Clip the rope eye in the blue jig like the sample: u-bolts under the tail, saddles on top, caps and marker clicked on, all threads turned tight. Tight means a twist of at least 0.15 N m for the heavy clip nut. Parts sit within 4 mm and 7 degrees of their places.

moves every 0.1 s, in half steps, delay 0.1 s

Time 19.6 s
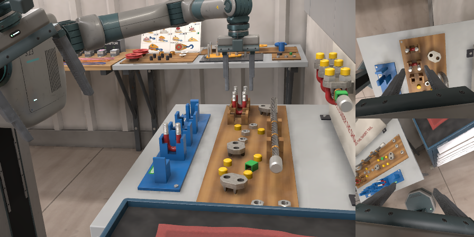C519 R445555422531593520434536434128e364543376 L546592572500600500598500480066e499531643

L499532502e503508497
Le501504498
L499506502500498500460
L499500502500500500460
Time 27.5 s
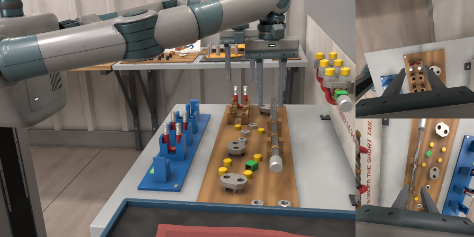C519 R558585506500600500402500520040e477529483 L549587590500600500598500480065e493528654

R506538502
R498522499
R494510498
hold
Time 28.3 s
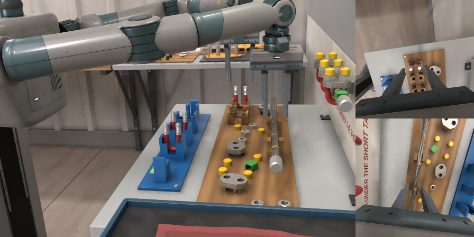C519 R561591507500600500402500521040e477532487 L549587590500600500598500480065e493528654

hold
hold
L498496496
L497496495
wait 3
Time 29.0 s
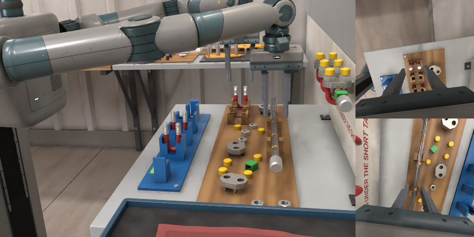C519 R561591507500600500402500521040e477532487 L549587589500600500598500480065e493528653

R488514498 L498512496
R487534497 L499528494
R488552496 L498546496
R491558495 L498550496
R493550499 L497544500
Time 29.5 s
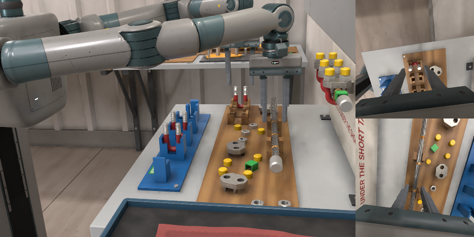C519 R560597507500600499402500521040e478536482 L549592589500600500598500480065e494531653

R493536499 L497530500
R493520499 L497516500
R494508498500500500460 L497506497500500500460
R494500498 L497500497500500500460
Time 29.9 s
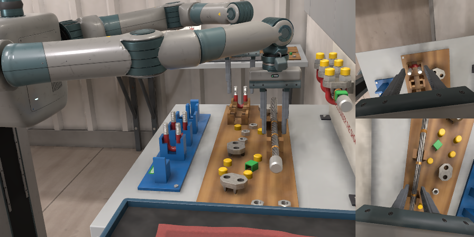C519 R560604507500600499402500521040e478539481 L549597589500600500598500480065e494533654

L497496497500500500460
L497496497500500500490
L497496497501500498490
L497496497500500497490
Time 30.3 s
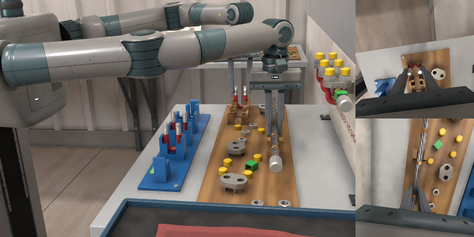C519 R560604507500600499402500521015e478539481 L549598589500600500598500480046e494533654

hold
hold
R493496499 L498494499
R493482499 L498482499
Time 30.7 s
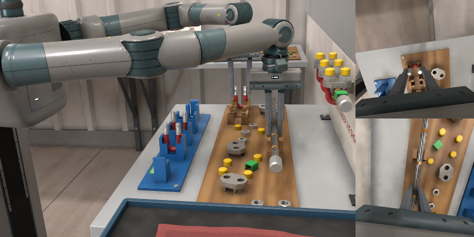C519 R560604507500600499402500521016e478539481 L549598589501600500598499480046e494533654

R493466499 L498468499
R493444499 L496450499
R493424496 L494436498500500500500
R491416498 L489428494
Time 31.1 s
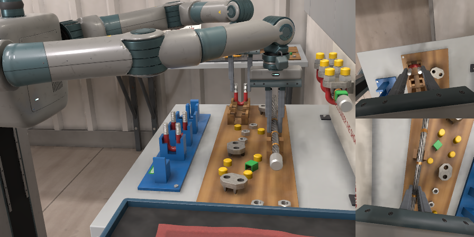C519 R560599507500600500402500521016e478536482 L549593589500600500598500480046e494531654

R491424498 L480426484
R491448498 L455436458e505466481
L426450429
R490486497 L404468406
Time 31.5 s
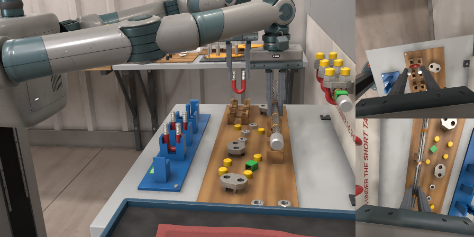C519 R561589507500600500402500520016e477531486 L545581585500600500598500480046e494525652

L393480394
L390488392
L388490390e526484443
L387490392e526476433
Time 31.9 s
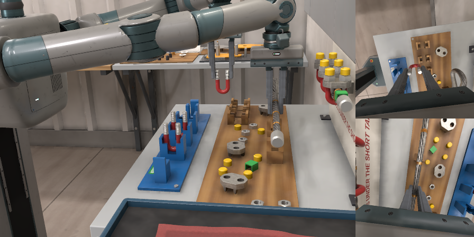C519 R561589507500600500402500521016e477530487 L528578567501600500598500480046e497522644

L387490392
L391492396
L402496405
L423504427
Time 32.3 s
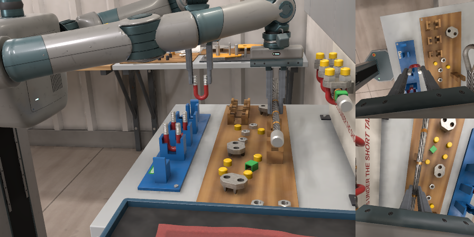C519 R560589507500600500402500521016e477530487 L509577550500600500598500480046e501517632

L446514449
L470518473
L486514489
hold
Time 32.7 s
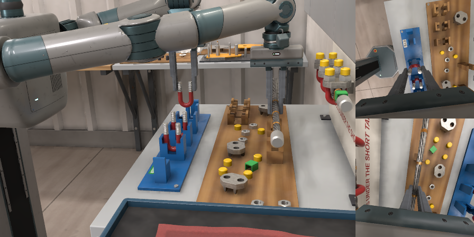C519 R561589507500600500402500521016e477530487 L501580541500600500598500480046e503518626

L496500499
L496498499
hold
hold
hold
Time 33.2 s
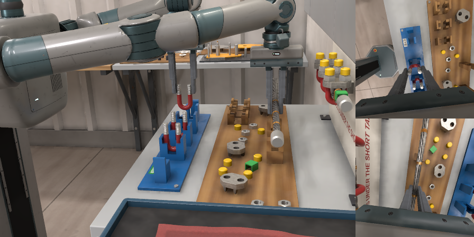C519 R561589507500600500402500521016e477530487 L501581541500600500598500480046e503518626

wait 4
L498506499
L498518499
L498532499
L498540499
L497546500
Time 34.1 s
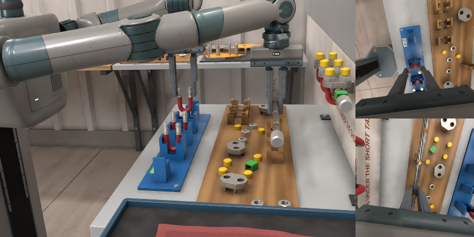C519 R561589507500600500402500521016e477530487 L501585541500600500598500480046e504521626

L496546499e506528499
L496538499e504520498
L496526499
L496514499
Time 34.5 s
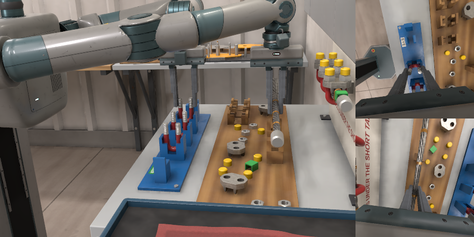C519 R561589507500600500402500521016e477530487 L501593541500600500598500480046e504525626

hold
hold
L497498497500500500513
L497496497
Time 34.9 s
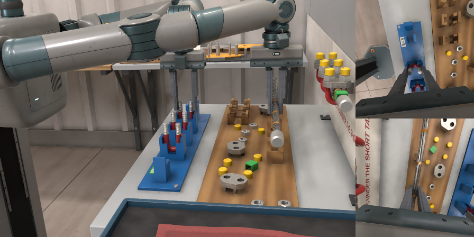C519 R560589507500600500402500521016e477530487 L501594541500600500598500480046e504525626

hold
L496492499
L496480499
L497464500
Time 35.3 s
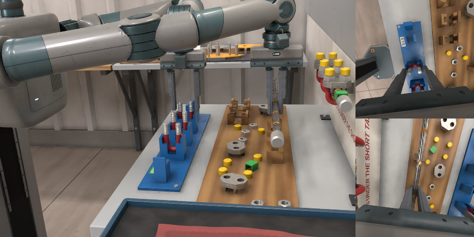C519 R561589507500600500402500521016e477530487 L501594541500600500598500480059e504525626

L502450504
L514442511501494498500
L544452531501482498500
L578468553500468500500
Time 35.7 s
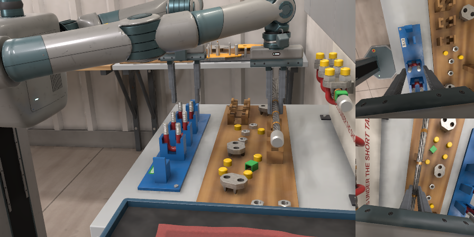C519 R560589507500600500402500521016e477530487 L503586543500600500598500481059e503521628

L607486575500450500500
L622492584500438500503e480508559
L627494588501428498500e483504546
L627494588501422498504e487504535
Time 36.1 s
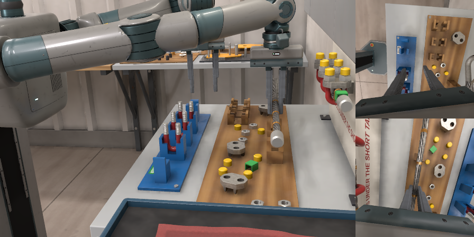C519 R561589507500600500402500521016e477531487 L521583555499600500599501511062e500522638

L627494585501420498500
R487492497 L627494585500424497500
R475490503 L616496579500436497500
R461488507 L604496572503446497500
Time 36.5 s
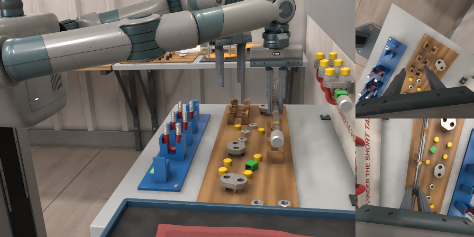C519 R560589507500600500402500521016e477531484 L544583569499600499584501554063e498523642

R440484513 L581494556503462497500
R422482519502498501500 L558494540503476497500
R407480525 L538494526501486498500
R388478533 L521496515501492498500
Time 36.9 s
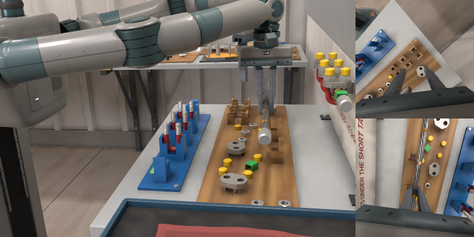C519 R551588510500600499402501521016e476531467 L558582579499600500570501571063e499523641

R372476540
R361474544
R355472544
R358472544e486480460
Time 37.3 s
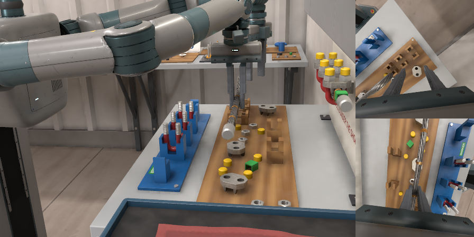C519 R530586517501600499402501521016e473531453 L560582580499600500569500573063e499523640

R359474543e485468467
R369478540e490470481
R383482536e493480489
R413494527e498496496
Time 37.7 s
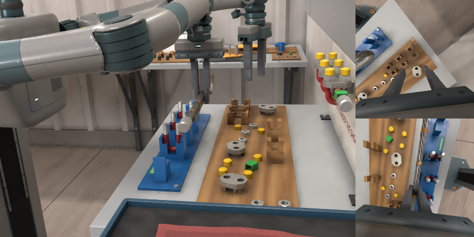C519 R508583525501600500402501521016e471527448 L560582580500600500569500573063e499524640

R442506517e502506501
R470510509e503514503
R485506503e502510501
R494498501e502504504
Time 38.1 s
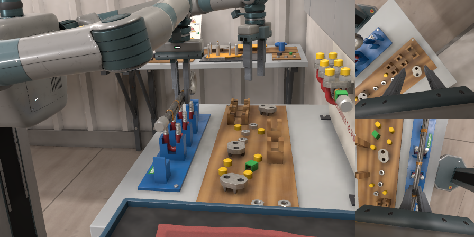C519 R498585528500600500402500520016e471529448 L560582580500600500569500573063e499523640

Re502502504
hold
hold
L496498499
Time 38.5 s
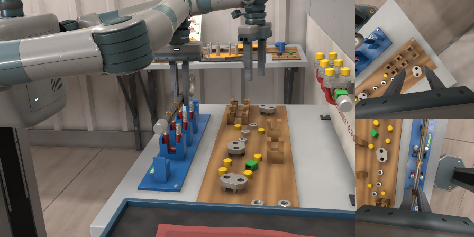C519 R498586528500600500402500520016e471529448 L560582580500600500569500573063e499523640

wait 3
R494490498
R493488496
hold
hold
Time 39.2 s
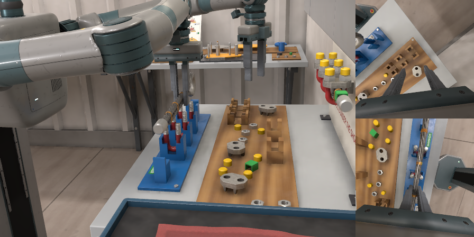C519 R498586528500600500402500520016e471529448 L560583580500600500569500573063e499523640

hold
R496504499 L510508488
R497518497 L526524477
R497534497 L542552465
